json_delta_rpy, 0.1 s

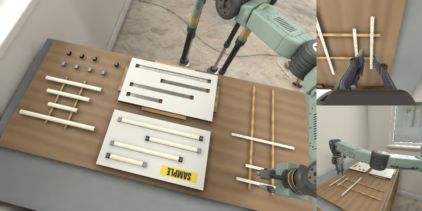R 833 249 82, -1 -1 -100, 100 8 -1, 27. Base. Camera 947 -102 737, -36 -9 -93, -30 95 3

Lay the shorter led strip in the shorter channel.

{"arm": {"position": {"x": 0.7, "y": 1.0, "z": 0.2}}}
